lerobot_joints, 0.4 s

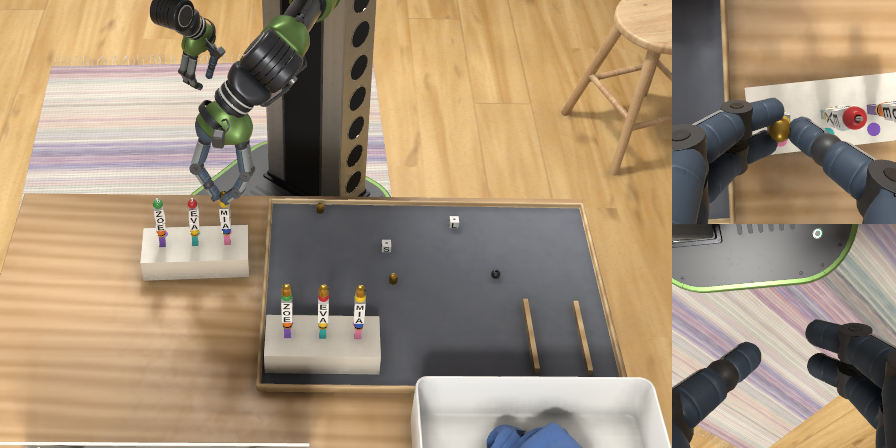R joints -20 -12 37 14 -63 10, 73 -199 641, 0 -1 -100, 100 0 0, 27, tips 0 -23 145, 12 22 147, -12 22 147. L joints 22 2 94 38 -69 85, 561 358 983, 36 22 -91, 52 -85 0, 4, tips 0 11 145, 12 -9 146, -12 -11 147. Torso joints 819. Base. Camera 1330 1181 2102, -54 -42 -73, -63 78 2
{"right_j1.pos": -20.4, "right_j2.pos": -12.0, "right_j3.pos": 36.5, "right_j4.pos": 14.1, "right_j5.pos": -63.4, "right_j6.pos": 9.5, "right_grip.pos": 22, "right_thumb_x.pos": 0.0, "right_thumb_y.pos": -22.9, "right_thumb_z.pos": 145.5, "right_index_x.pos": 11.5, "right_index_y.pos": 21.6, "right_index_z.pos": 146.7, "right_middle_x.pos": -11.5, "right_middle_y.pos": 21.6, "right_middle_z.pos": 146.7, "left_j1.pos": 22.1, "left_j2.pos": 1.5, "left_j3.pos": 94.0, "left_j4.pos": 38.3, "left_j5.pos": -69.2, "left_j6.pos": 85.0, "left_grip.pos": 3, "left_thumb_x.pos": 0.0, "left_thumb_y.pos": 10.9, "left_thumb_z.pos": 145.0, "left_index_x.pos": 11.5, "left_index_y.pos": -8.7, "left_index_z.pos": 146.2, "left_middle_x.pos": -11.5, "left_middle_y.pos": -10.8, "left_middle_z.pos": 146.8, "t1.pos": 819.4, "forward.pos": 0.0, "left.pos": 0.0, "turn_left.pos": 0.0}

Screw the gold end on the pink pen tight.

{"right_j1.pos": -20.4, "right_j2.pos": -11.9, "right_j3.pos": 36.5, "right_j4.pos": 14.1, "right_j5.pos": -63.4, "right_j6.pos": 9.5, "right_grip.pos": 22, "right_thumb_x.pos": 0.0, "right_thumb_y.pos": -23.1, "right_thumb_z.pos": 145.6, "right_index_x.pos": 11.5, "right_index_y.pos": 21.2, "right_index_z.pos": 147.1, "right_middle_x.pos": -11.5, "right_middle_y.pos": 21.2, "right_middle_z.pos": 147.1, "left_j1.pos": 25.3, "left_j2.pos": 4.0, "left_j3.pos": 91.1, "left_j4.pos": 43.5, "left_j5.pos": -79.3, "left_j6.pos": 71.7, "left_grip.pos": 0, "left_thumb_x.pos": 0.0, "left_thumb_y.pos": -3.1, "left_thumb_z.pos": 138.9, "left_index_x.pos": 11.5, "left_index_y.pos": 1.6, "left_index_z.pos": 141.6, "left_middle_x.pos": -11.5, "left_middle_y.pos": 2.4, "left_middle_z.pos": 141.5, "t1.pos": 819.4, "forward.pos": 0.1, "left.pos": 0.1, "turn_left.pos": 0.0}
